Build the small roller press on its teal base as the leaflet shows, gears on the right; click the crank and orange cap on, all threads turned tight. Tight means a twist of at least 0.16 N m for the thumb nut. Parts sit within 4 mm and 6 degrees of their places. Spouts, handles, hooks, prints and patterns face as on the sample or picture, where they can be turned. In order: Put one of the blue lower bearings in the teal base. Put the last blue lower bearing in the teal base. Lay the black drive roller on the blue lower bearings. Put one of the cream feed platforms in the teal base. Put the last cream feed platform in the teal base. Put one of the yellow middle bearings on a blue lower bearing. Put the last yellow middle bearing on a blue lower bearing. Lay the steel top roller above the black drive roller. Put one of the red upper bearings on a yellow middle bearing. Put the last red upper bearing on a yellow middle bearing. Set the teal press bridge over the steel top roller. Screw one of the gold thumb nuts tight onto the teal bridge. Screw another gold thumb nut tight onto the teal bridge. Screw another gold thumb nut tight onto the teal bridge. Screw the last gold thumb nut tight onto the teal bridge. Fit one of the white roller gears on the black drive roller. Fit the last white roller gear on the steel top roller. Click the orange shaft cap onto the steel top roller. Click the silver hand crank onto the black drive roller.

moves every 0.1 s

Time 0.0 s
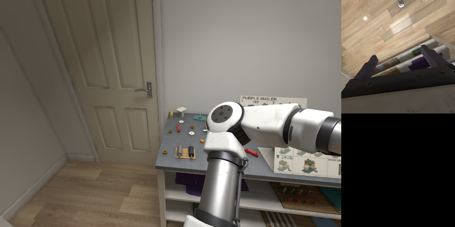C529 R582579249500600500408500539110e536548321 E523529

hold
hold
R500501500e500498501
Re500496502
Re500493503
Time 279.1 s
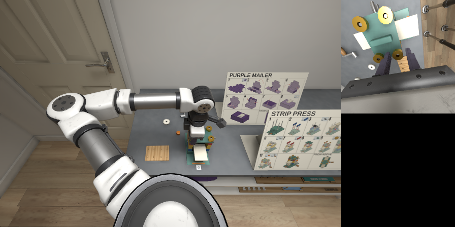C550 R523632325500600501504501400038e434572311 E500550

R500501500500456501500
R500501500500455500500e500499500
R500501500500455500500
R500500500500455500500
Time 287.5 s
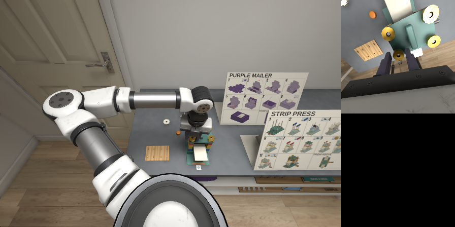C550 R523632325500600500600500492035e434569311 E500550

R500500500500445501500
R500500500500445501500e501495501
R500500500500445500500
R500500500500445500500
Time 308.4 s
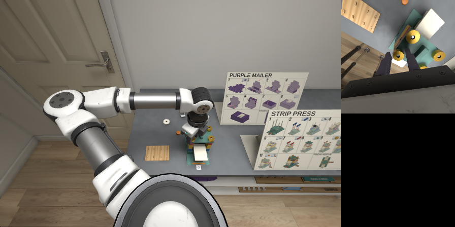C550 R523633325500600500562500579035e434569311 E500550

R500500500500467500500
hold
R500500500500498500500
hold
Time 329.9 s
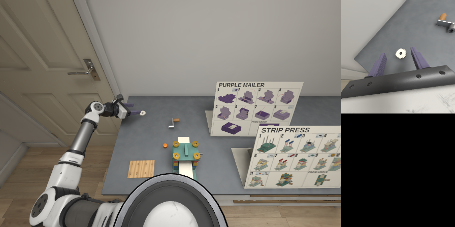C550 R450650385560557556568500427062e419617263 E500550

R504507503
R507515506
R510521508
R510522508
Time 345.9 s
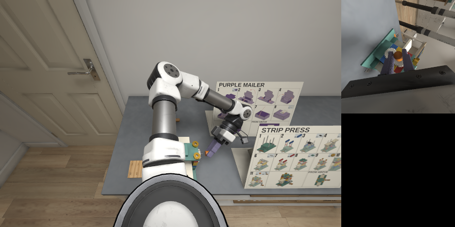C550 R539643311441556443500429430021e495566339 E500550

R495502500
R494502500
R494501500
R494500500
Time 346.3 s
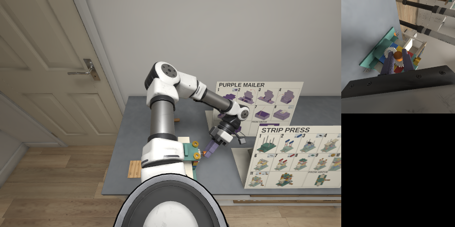C550 R536644311441557443500429430021e493566339 E500550

R494500500
R494500500
R500500500
hold
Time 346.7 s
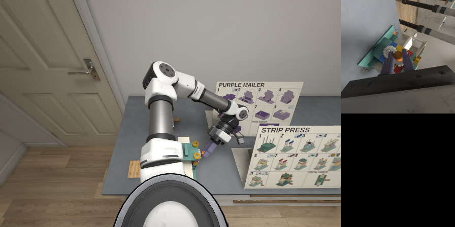C550 R535644311441557443500429430021e492565338 E500550

hold
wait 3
R501500500
R505500500
R508500500
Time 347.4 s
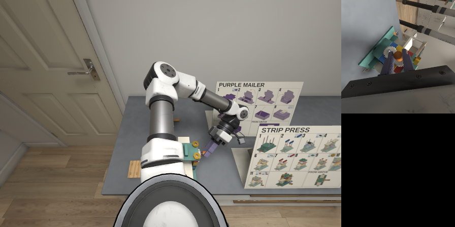C550 R536644311441557443500429430021e493566339 E500550

R506500500
hold
hold
hold
R497500500500501499500
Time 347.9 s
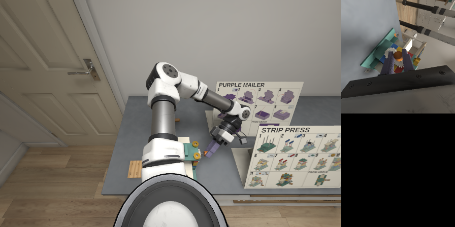C550 R538644311441556443500429430021e494566339 E500550

R495500500
R494500500
R494500500
R494500500
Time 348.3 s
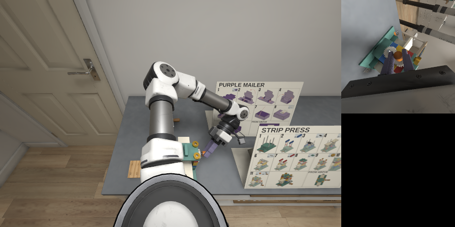C550 R535644311441557443499429430021e492566338 E500550

R494500500
R494500500
R494500500
R494500500
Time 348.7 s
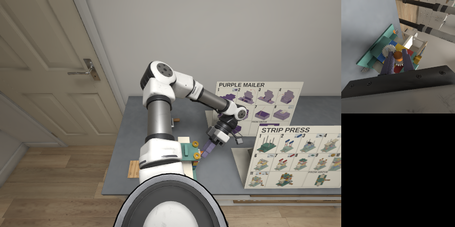C550 R533644311441557443499429430021e490565338 E500550

R500500500
hold
hold
hold
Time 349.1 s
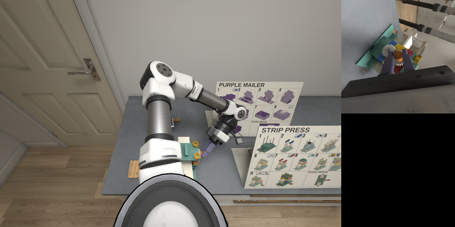C550 R533644311441557443499429430021e490565338 E500550

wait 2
R500501500500500500510
R500501500500500500509
hold
R500501500500501500500
hold
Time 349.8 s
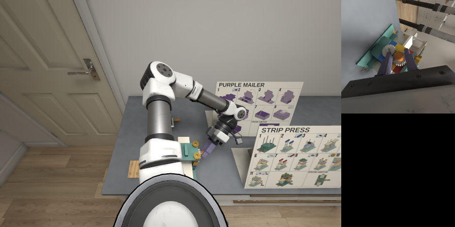C550 R533644311441557443499429430030e490565338 E500550

hold
hold
hold
R507493508
R512484516502500500516
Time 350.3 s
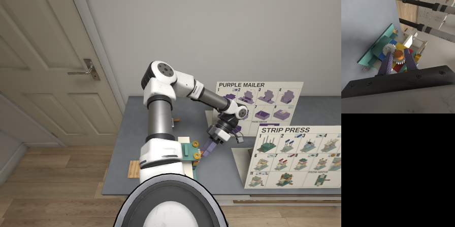C550 R535642313440557443499429430030e491565338 E500550

R505476527507499498500
R493472535513497496500
R484472542517497494500
R480476545519497494500
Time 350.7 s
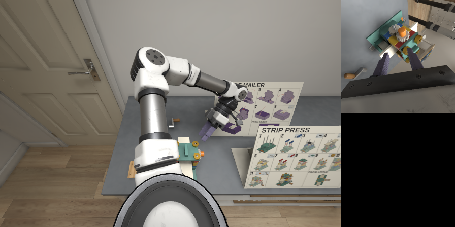C550 R532631328446571454497444417046e485554335 E500550

R481486542516497494500
R483497538514497495500
R482509541514496494500e481492492
R479517546516496493500
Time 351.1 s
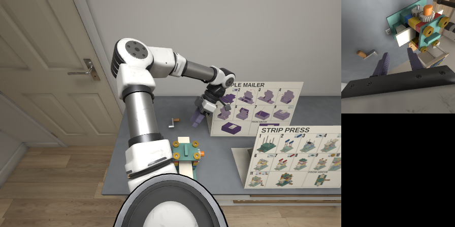C550 R524631346456584468499464407046e475546331 E500550

R477525549518495492500e471514495
R478530549518494491500e468524496
R479532548517494490500
R481531545517495491500
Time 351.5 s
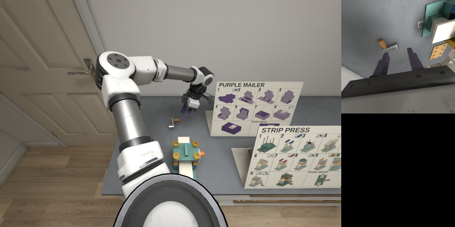C550 R516642364468593485503485401046e464553328 E500550

R485525536514496493500
R489518526510497495500
R494510514505499497500
hold
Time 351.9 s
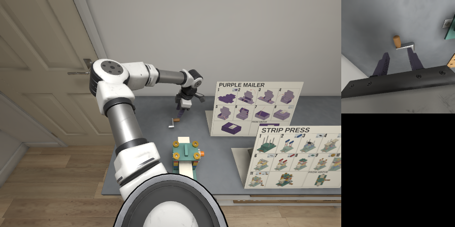C550 R511650376476597498507499400046e459557327 E500550

R501500500501500500500
hold
hold
R499509500
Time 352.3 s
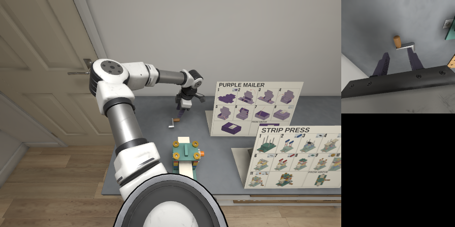C550 R511650376475597499507500400046e459557327 E500550

R499518500
R498524500500501499500
R498525500
R497524500
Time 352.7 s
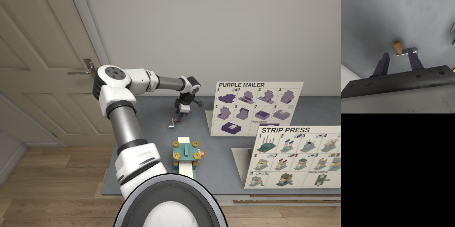C550 R510660376476597499506500400046e458562328 E500550

R498523500
R497520500
R498517500
R498510500
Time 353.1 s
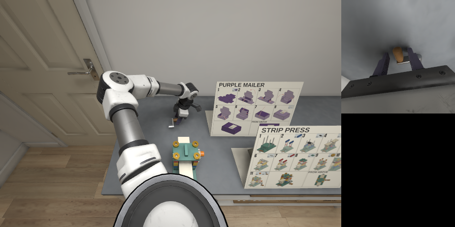C550 R509667376476597499506500400046e459567329 E500550

hold
R500501500
hold
R500500500500500500460
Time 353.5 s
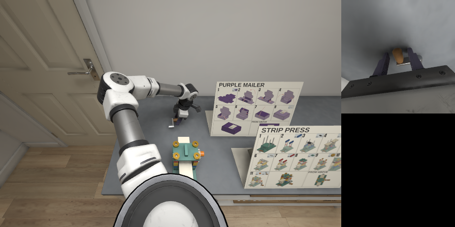C550 R509669376476597499506500400046e459568329 E500550

R500499500500500500460
R500499500500500500460
R500500500500500500464
hold
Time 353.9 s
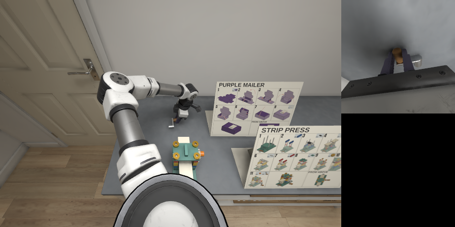C550 R509668376476597499506500400020e459568329 E500550

hold
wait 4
R501489500
R503477499
R507466497499500500500
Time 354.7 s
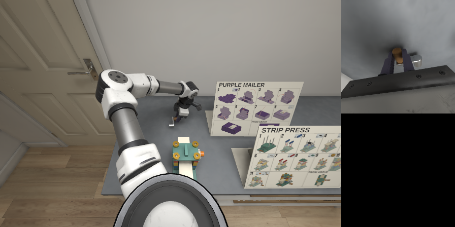C550 R510664375476597499506500400020e459565329 E500550

R510461493498500500500
R518459484495500500500
R524461475492501500500
R529462468491501501500
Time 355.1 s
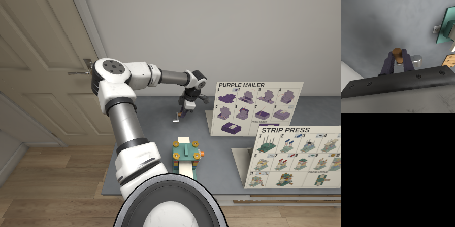C550 R516647369477597493505494400020e460556328 E500550

R530464465490501501500
R531465463490501500500
R531467463490501500500
R532471462490501500500
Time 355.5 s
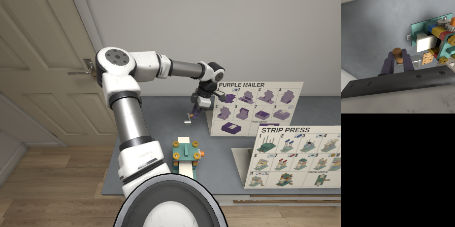C550 R527634356476595482504482402020e466550328 E500550

R532477463490501500500
R529487467491501500500
R525498471492501500500
R525513471492501499500
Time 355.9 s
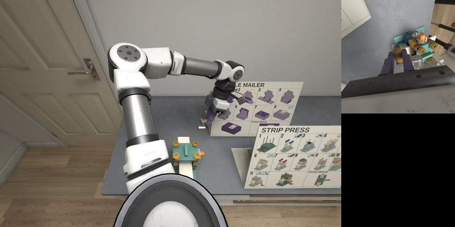C550 R541626340475592469502468405020e473549331 E500550

R526526470491500499500
R523533473491500499500
R518535478492501500500
R515536481493501499500
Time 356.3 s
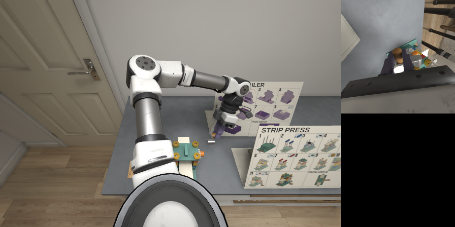C550 R551638328475587458501457410020e481560336 E500550

R513537482493500499500
R510535485493500499500
R505532488495500499500
R496526492497500500500
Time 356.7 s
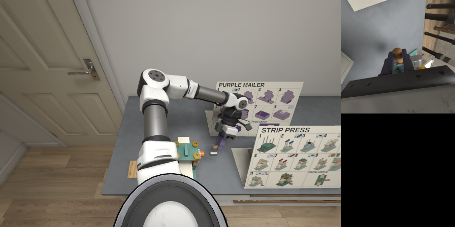C550 R555652322476583450500449414020e486572338 E500550

R489519496499500500500
R490509499
hold
hold
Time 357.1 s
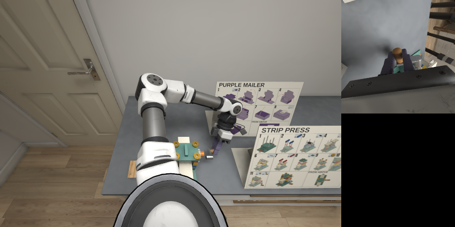C550 R552658321476583449500447415020e484575338 E500550

hold
R499500500
R497501500
R495502500
R494502500499501500500
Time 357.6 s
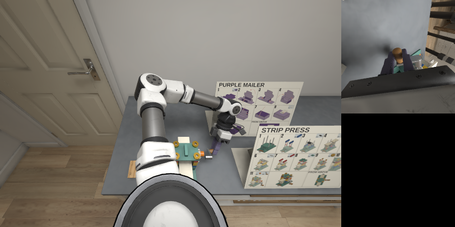C550 R551659321476583449500447415020e483575338 E500550

R494502499
R494501499
R494501500
R494501500
